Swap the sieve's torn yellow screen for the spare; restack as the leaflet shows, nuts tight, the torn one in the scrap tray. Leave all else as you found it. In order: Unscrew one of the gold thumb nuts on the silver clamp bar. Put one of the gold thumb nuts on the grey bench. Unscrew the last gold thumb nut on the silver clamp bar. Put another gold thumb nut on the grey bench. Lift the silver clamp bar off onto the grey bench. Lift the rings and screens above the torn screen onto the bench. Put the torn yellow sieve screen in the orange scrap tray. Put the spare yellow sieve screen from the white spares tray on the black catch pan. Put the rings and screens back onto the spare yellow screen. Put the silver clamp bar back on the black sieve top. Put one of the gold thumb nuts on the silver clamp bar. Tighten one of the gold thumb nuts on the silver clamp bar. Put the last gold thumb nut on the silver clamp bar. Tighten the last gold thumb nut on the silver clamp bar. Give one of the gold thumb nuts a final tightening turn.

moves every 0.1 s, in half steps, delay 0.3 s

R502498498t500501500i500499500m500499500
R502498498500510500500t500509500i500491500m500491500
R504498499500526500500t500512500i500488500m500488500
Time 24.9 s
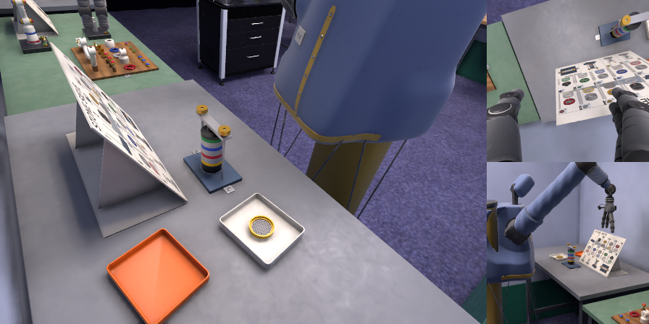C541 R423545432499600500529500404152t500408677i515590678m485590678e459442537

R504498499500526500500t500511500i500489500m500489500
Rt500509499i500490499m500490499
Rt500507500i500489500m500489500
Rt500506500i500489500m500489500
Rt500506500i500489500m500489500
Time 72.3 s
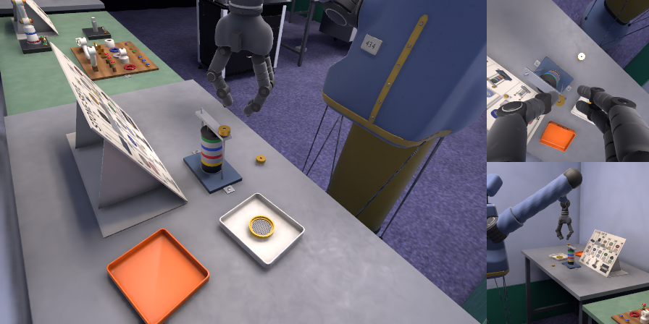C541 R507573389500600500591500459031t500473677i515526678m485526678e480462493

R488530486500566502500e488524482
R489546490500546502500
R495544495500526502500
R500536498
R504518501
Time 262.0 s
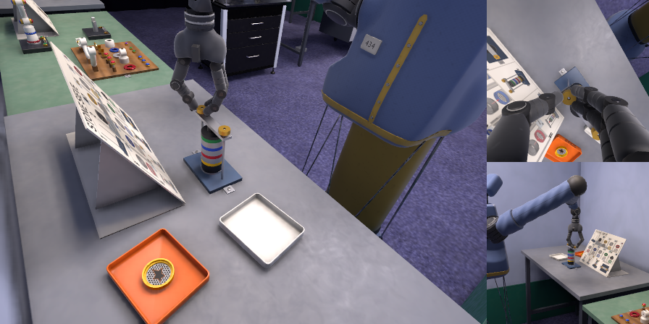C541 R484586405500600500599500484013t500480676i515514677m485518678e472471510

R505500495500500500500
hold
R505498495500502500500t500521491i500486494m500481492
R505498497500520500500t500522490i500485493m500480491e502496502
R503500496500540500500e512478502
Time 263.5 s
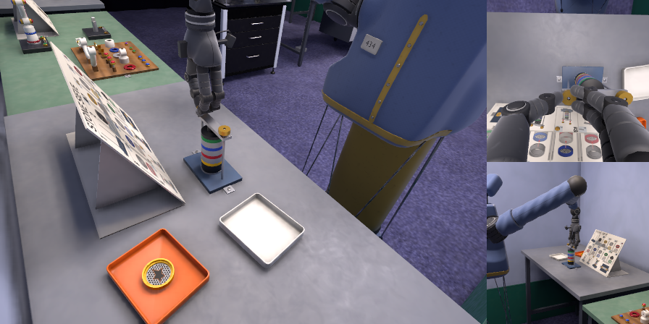C541 R485586405500600500551500414013t500480676i515513677m485518678e472472510

R500500498500544500500e497504506
R500500498500550502500e510480499
R501498496500550502500e512480500
R500498498500552500500
R500500498500552500500t500523490i500488495m500478491e493510505
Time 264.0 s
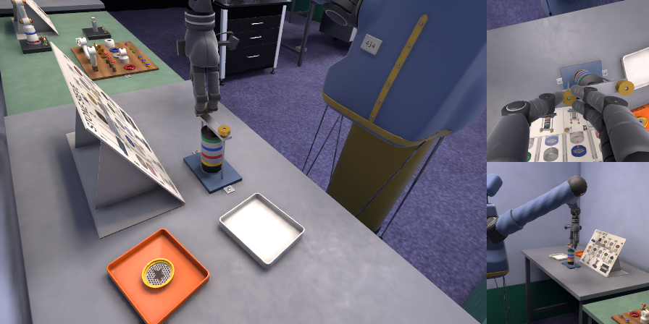C541 R485586405500600501531500405013t500480676i515513677m485518678e472472510

R498500500500552502500
R498500500500548502500i500491497m500475490
R496502499500530500500t500520491i500494498m500474489
Rt500514494i500498499
Rt500512495i500492496m500478491
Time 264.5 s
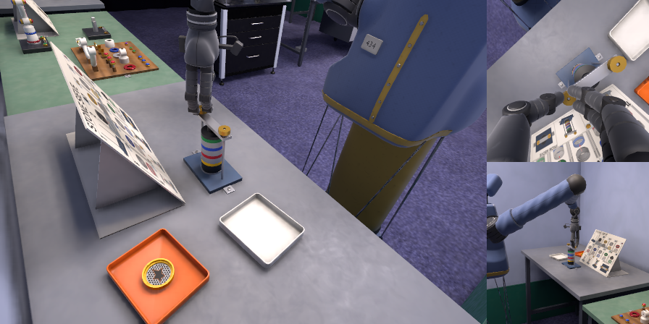C541 R486585405500600501485500401009t500483675i515508675m485520679e473470509

Rm500478491
hold
Rt500506498i500499498m500484494
R496504501t500493503i500511502m500497498
Rt500484504i500519503m500506499
Rt500482505i500521503m500507499
Rt500479506i500524505m500507500
Rt500483504m500504500
R504494501t500497501i500504501m500501500
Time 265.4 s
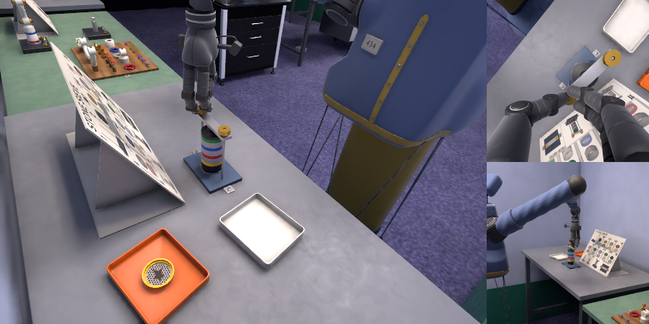C541 R486585405501600501477501403004t500489672i515508674m485521678e472471509

R508478499t500503500i500498500
R506466499498498502500t500505499i500496499e509484507
R505456495500486502500e516472504
R507452491500468500500e527458498
R515458482500440500500e530456488
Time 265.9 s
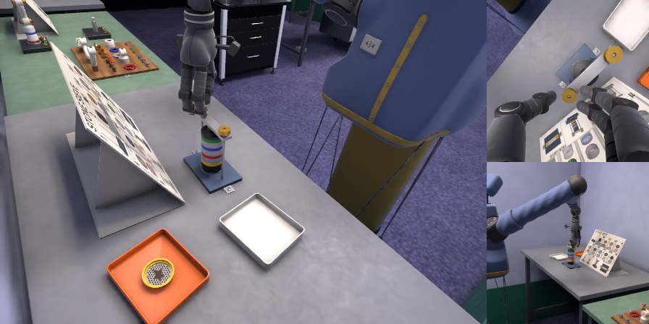C541 R485584405500600500476500403036t500469677i515529679m485527678e472471510

R519472479500418500500e523466481
R520486477500406500500e518476476
R518494474500404500500e516480474
R518498474500404500500e516482474
R520496475498402500500e518482474
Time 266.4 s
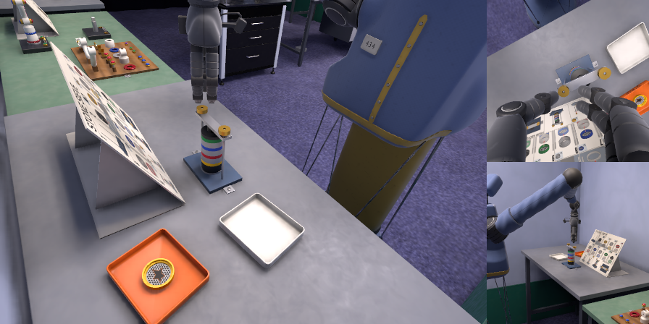C541 R487574401500600500519500402032t500472677i515527678m485527678e479460508

R520496475498402500500e518482474
R520496475498402500500e520480473
R520498475498404500500e520482473
R522498475498404500500e522482471
R520498475500402502500e522480471
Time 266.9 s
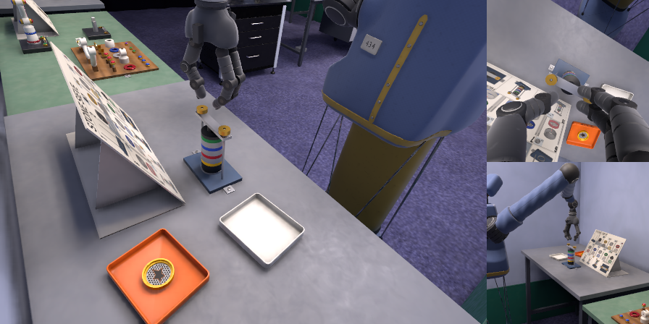C541 R492574394500600500590500457032t500472677i515527678m485527678e485454500

R520498475498402502500e522482471
R520504475498402500500e522484471
R520510477500406500500e521488469
R517522478500420500500e513496467
R512536484498440500500e502506470
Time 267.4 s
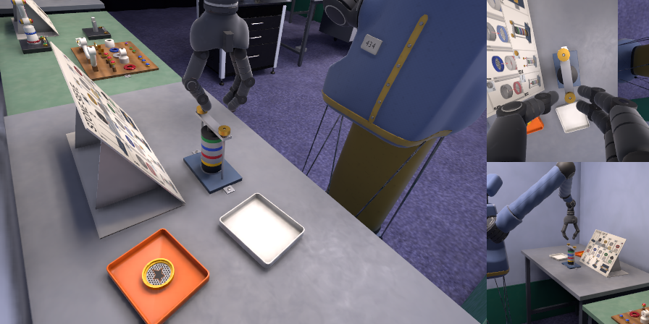C541 R496574387500600500588500547032t500472677i515527678m485527678e492447492

R507540491498464500500
R504532499
R504518501
R504504501500500500500
hold
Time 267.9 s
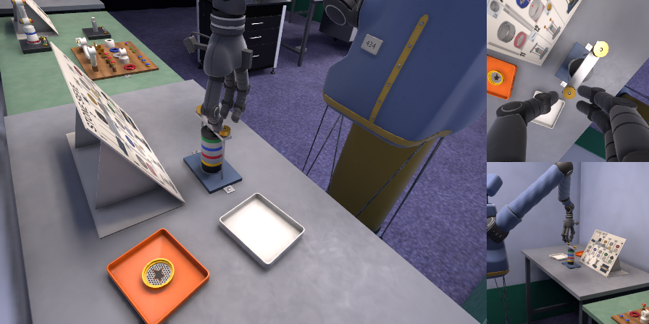C541 R500582382500600500541500591032t500472677i515527678m485527678e495446483

hold
hold
hold
R504504501
R504510503t500504500i500496500m500496500
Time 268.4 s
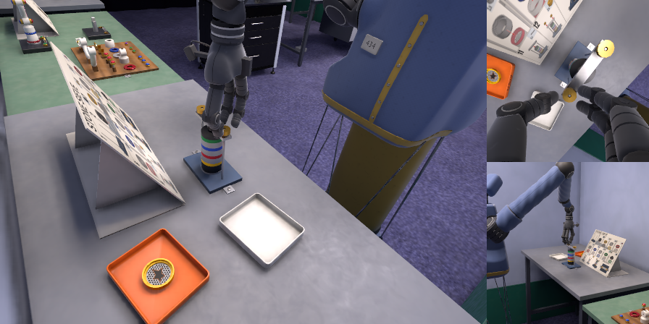C541 R500584382500600500540500592032t500472677i515527678m485527678e494447482

R504508503t500505500m500495500
Rt500505500i500496500
Rt500505500i500495500m500495500
Rt500502500m500495500
Rt500499500i500496500m500495500
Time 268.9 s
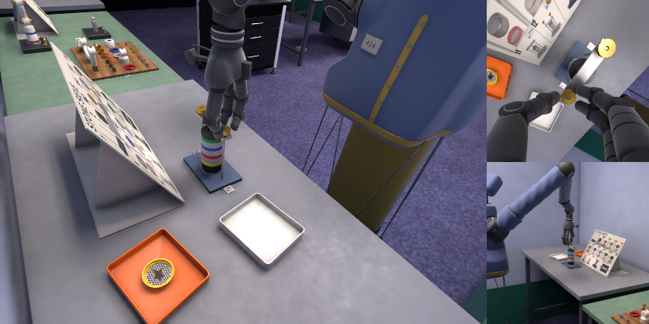C541 R500586383500600500540500592025t500476677i515523678m485523678e493448482

Rt500499500i500495500m500495500
Rm500501500
Ri500499500m500501500
Rt500512496i500493497m500491497
Rt500521491i500486494m500483493
Rt500515494i500489496m500487496
R502496500500504502500t500516493i500488495m500487495
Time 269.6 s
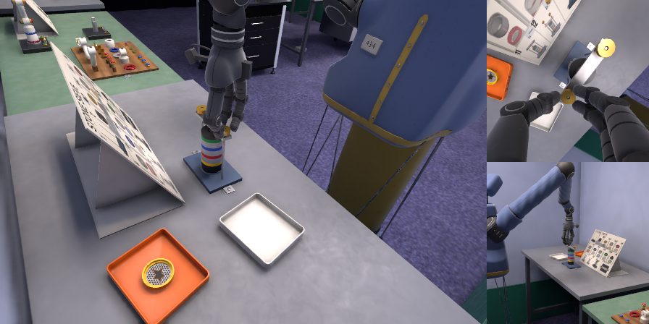C541 R500586383500600500540500592021t500476677i515518678m485520678e493448482

R502496500500530502500t500518492i500485494m500485494
R502498500500560500500t500521491i500483493m500483493e481520505
R500498500500580500500t500524489i500482492m500482492
R502498500500590500500t500519493i500487495m500484494e475528504
R504498501500594500500t500521491i500486494m500480492
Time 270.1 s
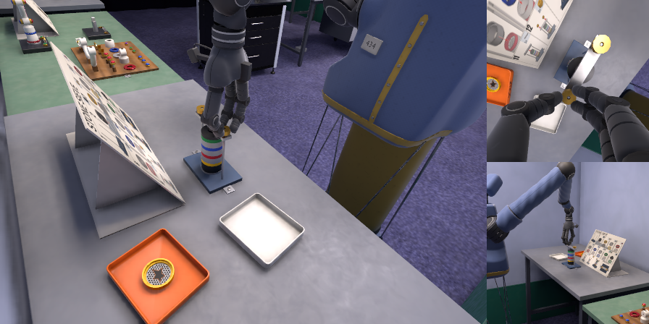C541 R500586383500600500554500584014t500480675i515516677m485516677e493449482

R504498501502594500500t500523490i500484493m500478491e475528503
R504500501502596500500t500526487i500482492m500475489
R504500499502598500500e477530503
R504500499500596500500
R504500499500594500500e479528503
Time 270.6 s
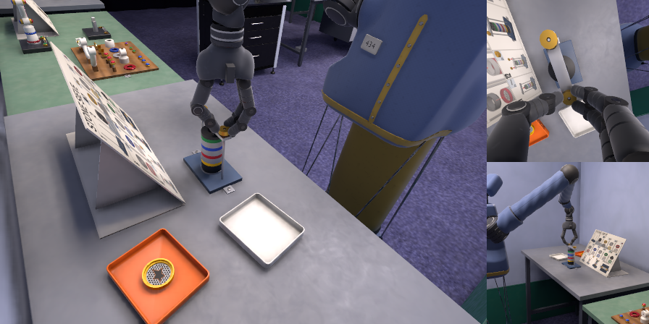C541 R499586383500600500599500514013t500481675i515514677m485518678e487455485

R504500499500582498500
R503500496500564500500t500525488i500484492m500472487
R499504494500536500500t500521490i500489495m500475489
Rt500517492i500489495m500473489
hold
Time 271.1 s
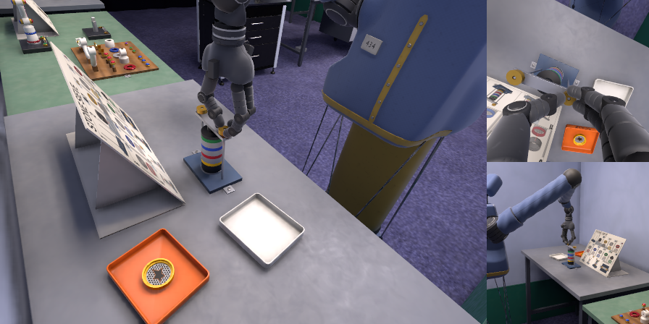C541 R500585384500600500578500437001t500489671i515506674m485520679e482462487

R497508495500502500500
hold
Rt500518492
R497506495t500510496i500497497m500481492
Rt500495502i500510502m500495497
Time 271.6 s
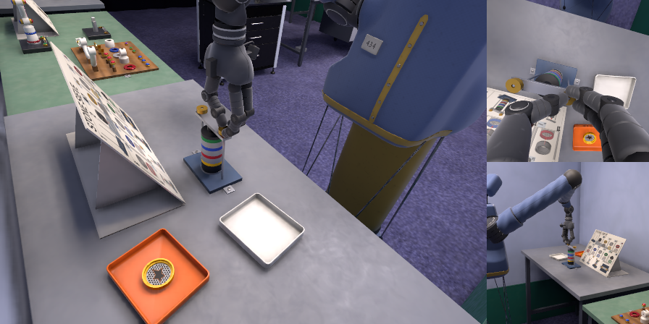C541 R500585384500600501571501429001t500489671i515505674m485520679e481463486

Rt500484505i500520504m500505499
Rt500482505i500522504m500506499
Rt500479506i500525505
Rt500483504i500523505
R502500498t500496501i500510502m500501500
Rt500502500i500499500
R508492503t500505499i500494499
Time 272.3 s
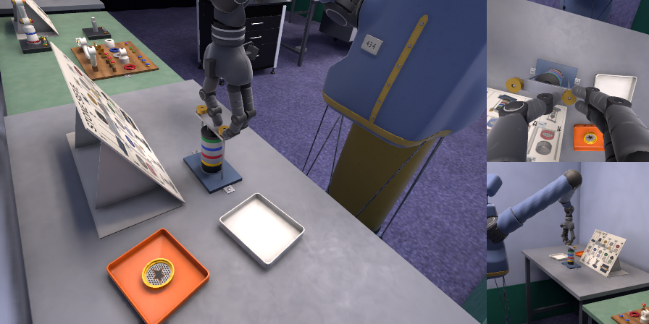C541 R500586384500600501571500429027t500474676i515522677m485525678e481463486

R508492503
hold
hold
R502496498
R502480500e505490505
